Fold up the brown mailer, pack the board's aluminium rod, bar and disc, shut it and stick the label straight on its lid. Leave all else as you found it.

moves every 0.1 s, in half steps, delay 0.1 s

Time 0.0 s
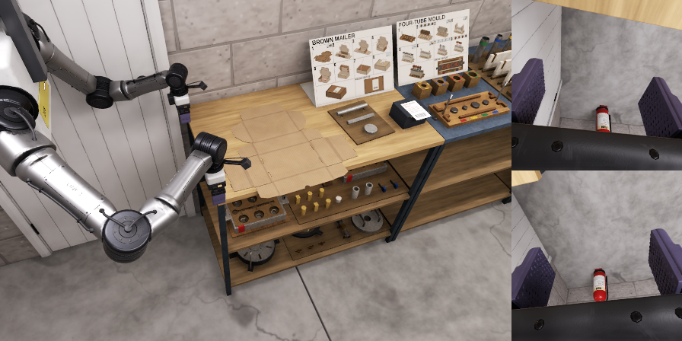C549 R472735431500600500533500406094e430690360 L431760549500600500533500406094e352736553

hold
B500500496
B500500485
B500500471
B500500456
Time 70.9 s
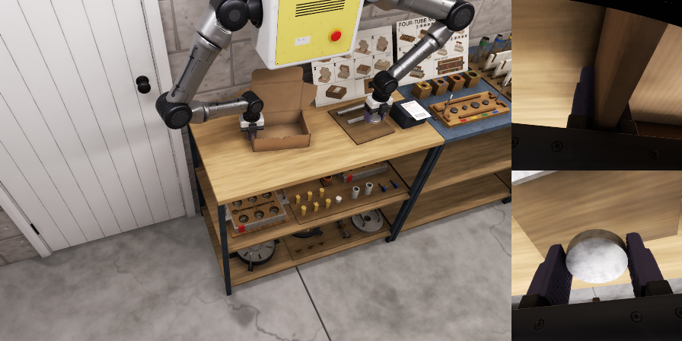C549 R630771557500600500594501533055e682666579 L501785542500600500599500514009e434714500

R430480493500506500500
R400474489500508500500e482560470
R387472485500508500500e472578459
R378474480500510500500e460592443
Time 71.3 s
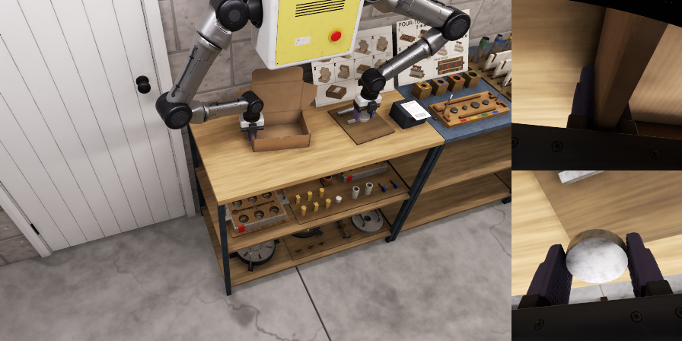C549 R614767555500600500596500529055e680673575 L501785542500600500599500514009e434714500

R380480476500510500500e446600433
R379486472500510500500e431604427
R381488468500510500500e419602424
R378490464500510500500e407596424
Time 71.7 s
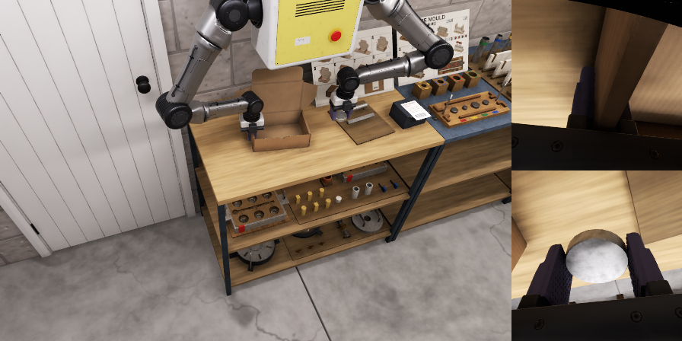C549 R588763550500600500598500522055e669694562 L501785542500600500599500514009e434714500

R382494464500510500500e398588429
R387498467500508502500e395574438
R394502474500506502500e398562449
R399512482500504500500e400550461
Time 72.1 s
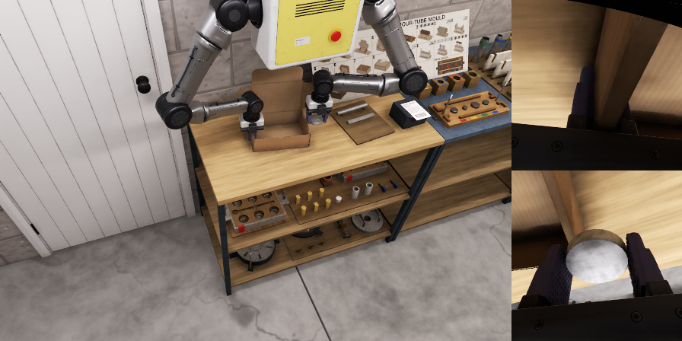C549 R563762542499600500599501515055e648713546 L500785542500600500599500514009e434714500

R407526486500504500500e408542474
R428544492
R451558495
R473566498
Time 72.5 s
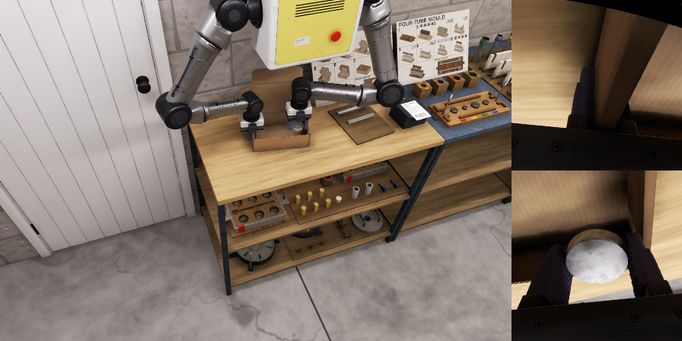C549 R545769540500600500599500513055e629722540 L500785542500600500599500514009e434714500

R490566499
R500554500
R502542502
R502534500e496504513
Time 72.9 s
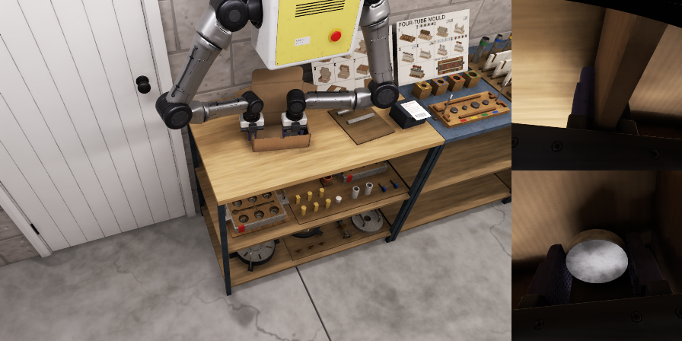C549 R543782539500600500599500513055e624724541 L501785542500600500599500514009e434714500

R500532500500500500513
R500520500
hold
hold
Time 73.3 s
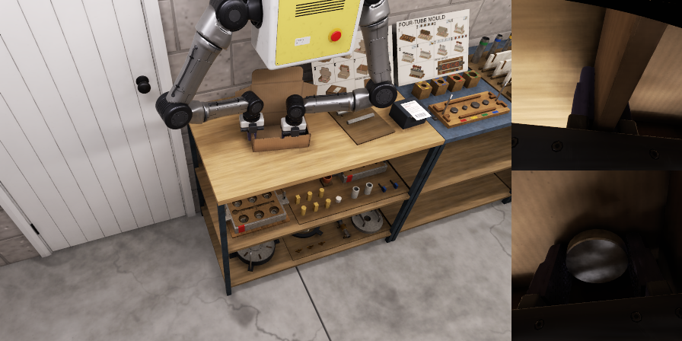C549 R543788539500600500599500513055e623725542 L501785542500600500599500514009e434714500

hold
hold
R502494500
R502466498
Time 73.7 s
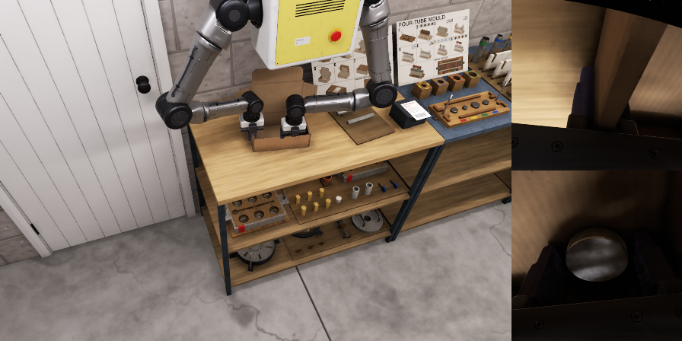C549 R543787539500600500599500513068e623725542 L501785542500600500599500514009e434714500

R503434495500498500500
R514412496500490500500
R532406500500478500474e536490511
R556426509500460500500e554488541
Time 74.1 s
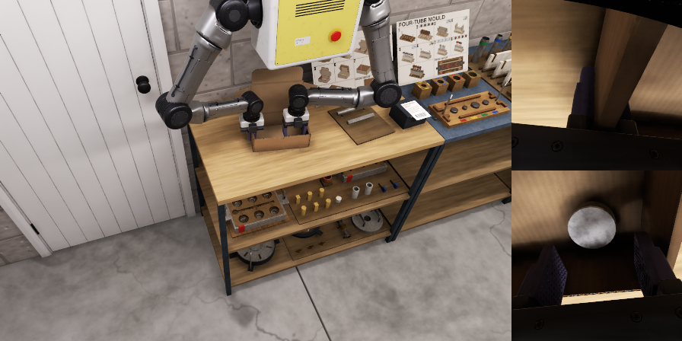C549 R545772539499600500598501518068e626723541 L500785542500600500599500514009e434714500

R573454520502444500500e567482565
R580480527502438500500e573476579
R581492529500436498500e572470585
R581498533500436498500e568462588
